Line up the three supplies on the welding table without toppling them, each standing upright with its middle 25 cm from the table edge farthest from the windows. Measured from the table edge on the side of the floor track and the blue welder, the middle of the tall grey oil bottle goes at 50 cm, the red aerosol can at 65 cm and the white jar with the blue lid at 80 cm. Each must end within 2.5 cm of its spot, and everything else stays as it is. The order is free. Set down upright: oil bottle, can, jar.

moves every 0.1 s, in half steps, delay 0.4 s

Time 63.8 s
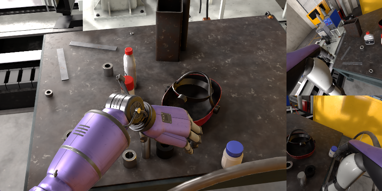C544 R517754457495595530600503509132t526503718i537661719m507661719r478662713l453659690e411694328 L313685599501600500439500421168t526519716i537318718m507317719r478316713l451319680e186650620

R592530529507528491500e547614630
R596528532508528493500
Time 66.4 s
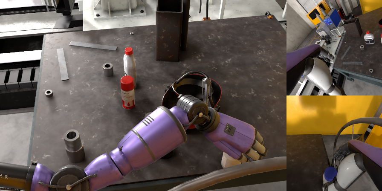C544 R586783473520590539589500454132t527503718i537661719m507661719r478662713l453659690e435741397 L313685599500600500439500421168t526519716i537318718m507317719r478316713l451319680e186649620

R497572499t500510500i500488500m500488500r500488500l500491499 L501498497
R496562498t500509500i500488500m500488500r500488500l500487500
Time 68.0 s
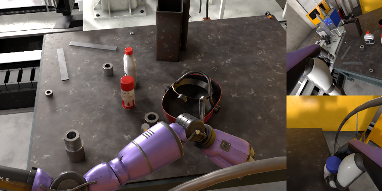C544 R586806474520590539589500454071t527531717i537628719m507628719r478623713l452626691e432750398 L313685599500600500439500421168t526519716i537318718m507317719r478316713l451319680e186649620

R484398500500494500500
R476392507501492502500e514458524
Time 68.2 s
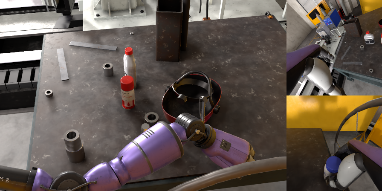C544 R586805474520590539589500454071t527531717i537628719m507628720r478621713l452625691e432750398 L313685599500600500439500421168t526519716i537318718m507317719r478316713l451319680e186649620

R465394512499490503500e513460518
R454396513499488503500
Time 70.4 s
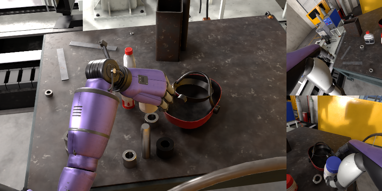C544 R496750510499590543600498507071t526531718i537628719m507627720r478621713l452624691e430741369 L313685599500600500439500421168t526519716i537318718m507317719r478316713l451319680e187649619

R396492541500480504500
R396498541500478504500
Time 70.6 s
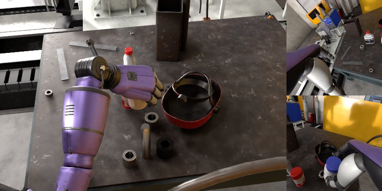C544 R485749515496590543599497514071t526531718i537628719m507627720r478621713l452624691e430742369 L313685599500600500439500421168t526519716i537318718m507317719r478316713l451319680e187649619

R398508540500478504500
R398516540500480504500
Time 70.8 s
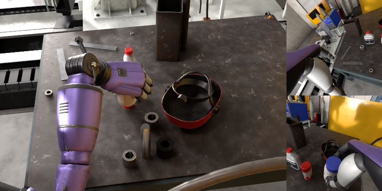C544 R473748519493590542598498521071t527531718i537628719m507627720r478621713l452624691e430743372 L313685599500600500439500421168t526519716i537318718m507317719r478316713l451319680e186649620

R401530538500480504500e499532545
R408544536500480504500
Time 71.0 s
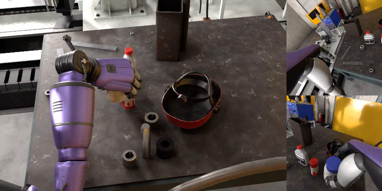C544 R462748524490590542596498527071t527531718i537628719m507627720r478621713l452624691e430745375 L313685599500600500439500421168t526519716i537318718m507317719r478316713l451319680e187649620

R419562532502482503500
R429576529502486503500
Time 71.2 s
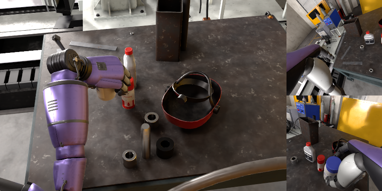C544 R451750528487590541594498534071t527531718i537628719m507627720r478621713l452624691e430747379 L313685599500600500439500421168t526519716i537318718m507317719r478316713l451319680e186649620

R442588520500488504500
R457594514501490502500
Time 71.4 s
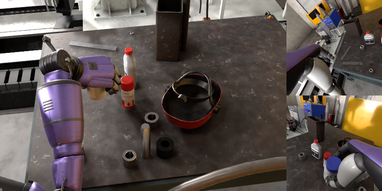C544 R440754533484591539592499540071t527531718i537628719m507627720r478621713l452624691e430749382 L313685599500600500439500421168t526519716i537318718m507317719r478316713l451319680e187649620

R470592508502492503500
R480588505502494503500
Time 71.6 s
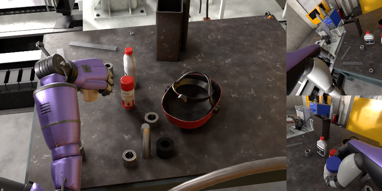C544 R432762536482590539589499545071t527531718i537628719m507627720r478621713l452624691e429753383 L313685599500600500439500421168t526519716i537318718m507317719r478316713l451319680e186649620

R489578502501496502500e483532494
R493568500500498500500
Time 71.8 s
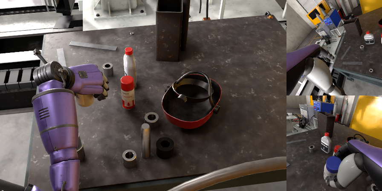C544 R426772539480591537587499549071t527531718i537628719m507627720r478621713l452624691e427758383 L313685599500600500439500421168t526519716i537318718m507317719r478316713l451319680e186649620

R496552498
R498542497501500502500
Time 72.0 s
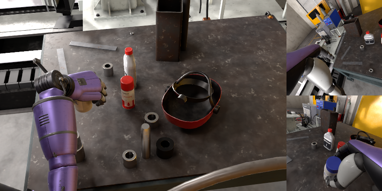C544 R423782540478590537586500551071t527531718i537628719m507627720r478621713l452624691e425762381 L313685599500600500439500421168t526519716i537318718m507317719r478316713l451319680e186649620

R499522498
R501506497
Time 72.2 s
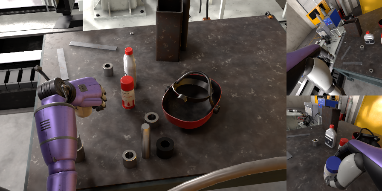C544 R422791540477590536585500553071t526531718i537628719m507627720r478621713l452624691e423765378 L313685599500600500439500421168t526519716i537318718m507317719r478316713l451319680e186649620

hold
hold
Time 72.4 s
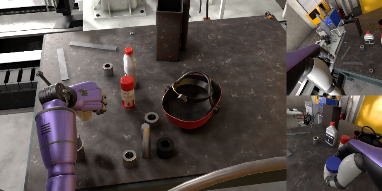C544 R422797540477590537584500554071t527531718i537628719m507627720r478621713l452624691e422767376 L313685599500600500439500421168t526519716i537318718m507317719r478316713l451319680e186649620

R499496498
hold
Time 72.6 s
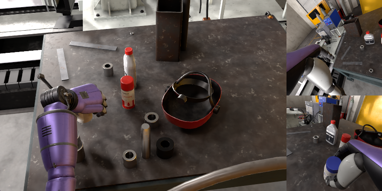C544 R422799540476590537584500554071t527531718i537628719m507627720r478621713l452624691e421768375 L313685599500600500439500421168t526519716i537318718m507317719r478316713l451319680e186649620

hold
R499494498
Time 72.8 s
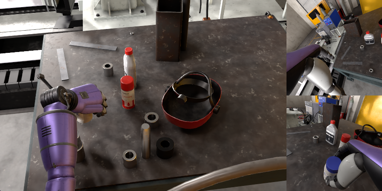C544 R422799540476590537584500554071t527531718i537628719m507627720r478621713l452624691e421768375 L313685599500600500439500421168t526519716i537318718m507317719r478316713l451319680e186649620

hold
hold
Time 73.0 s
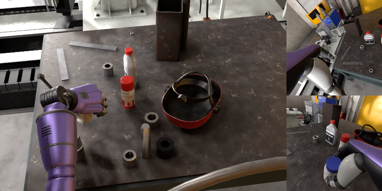C544 R422799540476590537585500553071t527531718i537628719m507627720r478621713l452624691e421768375 L313685599500600500439500421168t526519716i537318718m507317719r478316713l451319680e186649620

hold
R499512498
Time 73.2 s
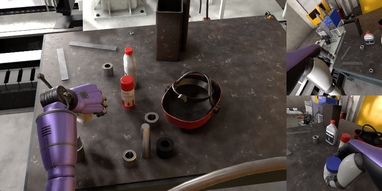C544 R422799540476590537585500553071t527531718i537628719m507627720r478621713l452624691e421768375 L313685599500600500439500421168t526519716i537318718m507317719r478316713l451319680e186649620

R499524498
R499530498
R501524497502500499500
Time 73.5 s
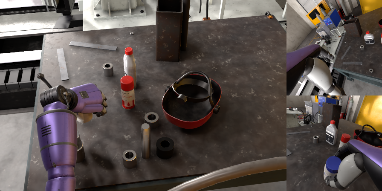C544 R422799540476590537585500553071t527531718i537628719m507627720r478621713l452624691e421768375 L313685599500600500439500421168t526519716i537318718m507317719r478316713l451319680e186649620

R498516497
R498510497
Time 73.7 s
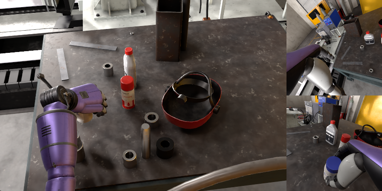C544 R422800540477590537585500553071t527531718i537628719m507627720r478621713l452624691e421768375 L313685599500600500439500421168t526519716i537318718m507317719r478316713l451319680e186649620

hold
hold
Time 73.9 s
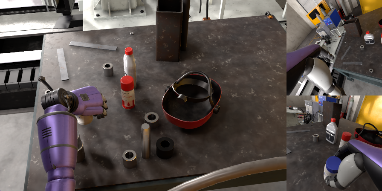C544 R422804540476590536584501554071t527531718i537628719m507627720r478621713l452624691e420770375 L313685599500600500439500421168t526519716i537318718m507317719r478316713l451319680e186649620

hold
Rt501511499i500493499m500495499
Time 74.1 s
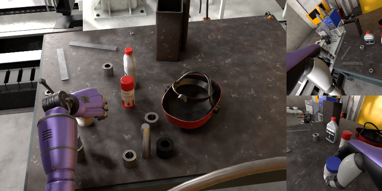C544 R422806540476590537584500554071t527531718i537628719m507627720r478621713l452624691e419770374 L313685599500600500439500421168t526519716i537318718m507317719r478316713l451319680e186649620

R499500498t499500500i500500501m500500501
Rt500499500i500502500m500502500r500502500l500502500
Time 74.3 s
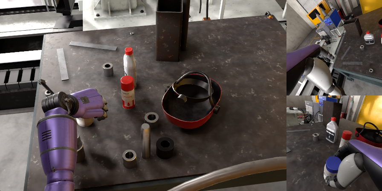C544 R422806540477590537584499554071t527531718i537628719m507627720r478621713l452624691e419771373 L313685599500600500439500421168t526519716i537318718m507317719r478316713l451319680e186649620

Rt500498500i500503500m500503500r500503500l500503500
Rt500497499i500504499m500504499r500505500l500505500
Rt500493500i500508500m500509500r500512500l500512500
Rt499487500i500515500m500516500r500518500l501518500
Rt500481500i500521500m500520500r500520501l500526500
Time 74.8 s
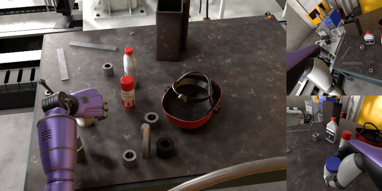C544 R422806541477590537584500554074t527529718i537629720m507628720r478621713l452625691e419771374 L313685599500600500439500421168t526519716i537318718m507317719r478316713l451319680e186649620

R500496496t500478500i500524500m500522500r500524501l500526497
Rt500486500m500517500r500522500
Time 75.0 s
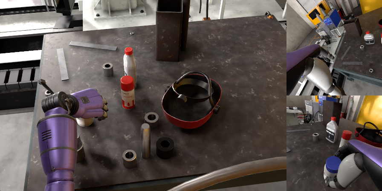C544 R422806541477590537584500554077t527528718i537631720m507630720r478624713l452627691e419771374 L313685599500600500439500421168t526519716i537318718m507317719r478316713l451319680e186649620

Rm500510499r500515499l500508497
hold
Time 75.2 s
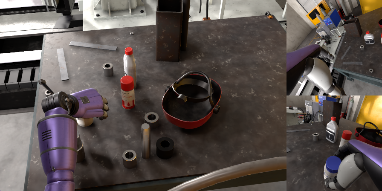C544 R422806541477590537584500554091t527522718i537639720m507639720r478634713l452638691e419771374 L313685599500600500439500421168t526519716i537318718m507317719r478316713l451319680e186649620

hold
R499482498t500504500i500497500m500496500r500497500l500498501
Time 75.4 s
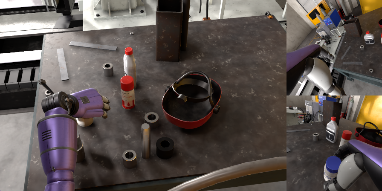C544 R422806540477590537584500554120t527508718i537655720m507653720r478648714l452658690e419771373 L313685599500600500439500421168t526519716i537318718m507317719r478316713l451319680e186649620

R502462499499500498500i499500500m500499500
R504438500496500498500t500511501i499496500m500497500
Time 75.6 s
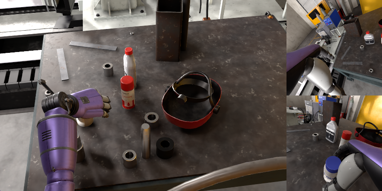C544 R422806540477590537584500554135t526501718i537662720m507662720r478662713l452663689e419770373 L313685599500600500439500421168t526519716i537318718m507317719r478316713l451319680e186649620

R507422503493500497500t500503500i499500500m500499500e523482558
R512410509493500497500t500508500i500496500m500497500e528476570
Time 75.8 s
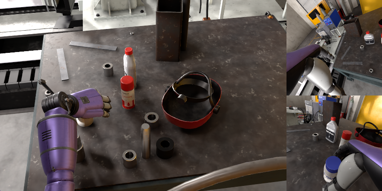C544 R422806540477590537584500554136t526501718i537662720m507663719r478663713l452666688e419771373 L313685599500600500439500421168t526519716i537318718m507317719r478316713l451319680e186649620

R520404514492498495500t500495499i501500499m500499500
R533404520490498494500t500495500i501499500
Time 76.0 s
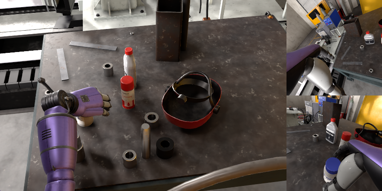C544 R422802540477590537585499553131t526504718i537661720m507660719r478661713l452664688e420770374 L313685599500600500439500421168t526519716i537318718m507317719r478316713l451319680e186649620

R545410529489498493500i500501500
R557424538488498491500
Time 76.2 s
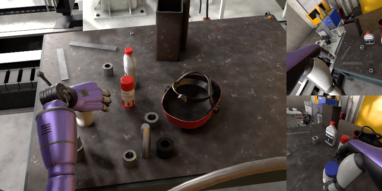C544 R423794541478591536585500553124t526509718i536659720m507660719r478660713l452663689e422767378 L313685599500600500439500421168t526519716i537318718m507317719r478316713l451319680e186649620

R568438543487498489500
R574454547486500488500
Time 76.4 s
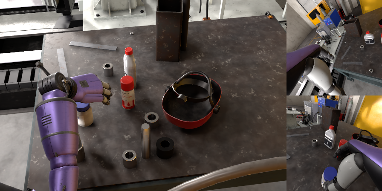C544 R425784542480592533585500553122t526511718i536658720m507658719r478660713l452663689e425763384 L313685599500600500439500421168t526519716i537318718m507317719r478316713l451319680e186649620

R578468549487502487500
R581480550489502486500
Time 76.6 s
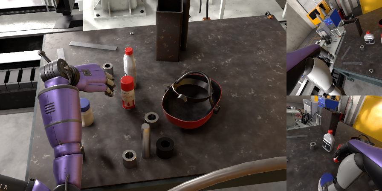C544 R430775545482594529585500553128t526505718i537659719m507659719r478660713l452663689e428759394 L313685599500600501439500421168t526519716i537318718m507317719r478316713l451319680e186649619

R581488550490502483500e498468583
R576496546490502483500
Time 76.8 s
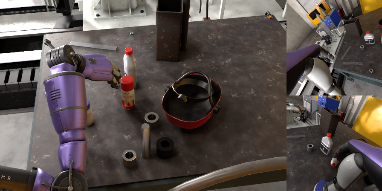C544 R438768549484596522584502554128t526504718i537659719m507659719r478660713l452663689e430755405 L313685599500600501439500421168t526519716i537318718m507317719r478316713l451319680e186649619

R568502541493502484500
R557512533497504483500
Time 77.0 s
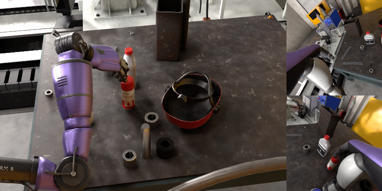C544 R447765554486598515584503554128t526504718i536659719m507659719r478660713l452663689e431751415 L313685599500600501439500421168t526519716i537318718m507317719r478316713l451319680e186649619

R546520526498504485500
R530530515500502488500
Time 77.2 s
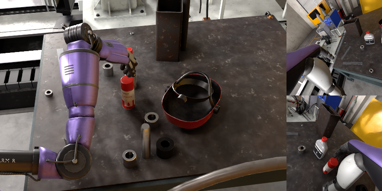C544 R456764560489599508584504555128t526504718i536659719m507659719r478660713l452663689e432746424 L313685599500600501439500421168t526519716i537318718m507317719r478316713l451319680e186649620

R517532509503502489500
R505522501
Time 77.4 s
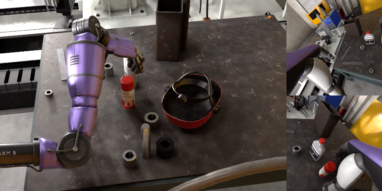C544 R464764564492600502583505555128t526504718i536659719m507659719r478660713l452663689e431742432 L313685599500600501439500421168t526519716i537318718m507317719r478316713l451319680e186649619

hold
hold
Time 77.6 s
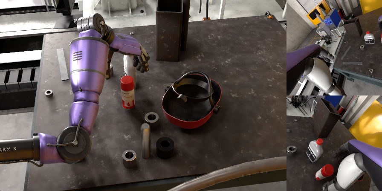C544 R470766567495600499584504554128t526504718i536659719m507659719r478660713l452663689e430741436 L313685599500600500439500421168t526519716i537318718m507317719r478316713l451319680e186649620

hold
hold
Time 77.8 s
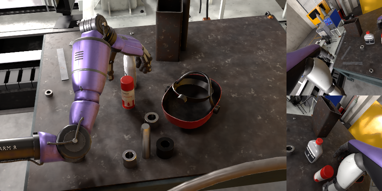C544 R472769568498600498584503554128t526504718i536659719m507659719r478660713l452663689e430742437 L313685599500600500439500421168t526519716i537318718m507317719r478316713l451319680e186649620

R499500498
R499500498
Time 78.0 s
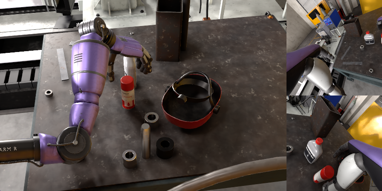C544 R473770569500600500584501554128t526504718i536659719m507659719r478660713l452663689e430743436 L313685599500600500439500421168t526519716i537318718m507317719r478316713l451319680e186649620

hold
hold
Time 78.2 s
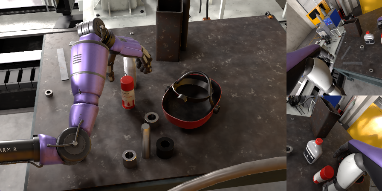C544 R473770569500600500585500553128t526504718i536659719m507659719r478660713l452663689e430743436 L313685599500600500439500421168t526519716i537318718m507317719r478316713l451319680e186649620

hold
R496522498t500508500i500492500m500492500r500492500l500494502
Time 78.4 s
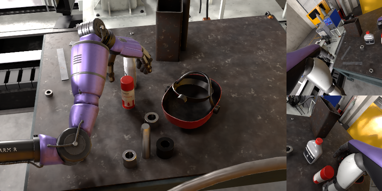C544 R473771569500600500585500553128t526504718i536659719m507659719r478660713l452663689e430743435 L313685599500600500439500421168t526519716i537318718m507317719r478316713l451319680e186649620

R498544497t500511500i500488500m500488500r500489500l500491502
R498564497t500511500i500488500m500488500r500489500l500491502e490528503
R499566498t500510500i500488500m500488500r500488500l500487501
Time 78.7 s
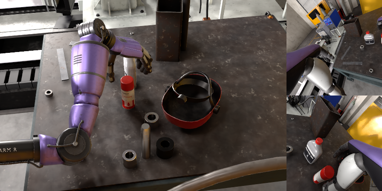C544 R473771569500600500585500553128t526504718i536659719m507659719r478660713l452663689e430743435 L313685599500600500439500421168t526519716i537318718m507317719r478316713l451319680e186649620

R498562497t500510500i500488500m500488500r500488500l500487500
R497554499t500509500i500488500m500488500r500488500l500489500
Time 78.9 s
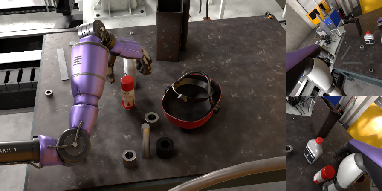C544 R473774569500600500585500553120t526509718i536654720m507654719r478655713l452659690e430744435 L313685599500600500439500421168t526519716i537318718m507317719r478316713l451319680e186649620

R499546498t500509500i500488500m500488500r500488500l500490500
R497540499t500509500i500488500m500488500r500488500l500488500
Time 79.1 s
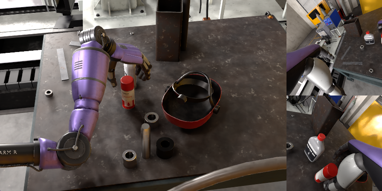C544 R473782568500600500585500553105t526516718i536646719m507646719r478648713l452653691e429747433 L313685599500600500439500421168t526519716i537318718m507317719r478316713l451319680e186649620

R496530498t500510500i500488500m500488500r500487500l500489500
R496522498t500510500i500488500m500488500r500487500l500489500
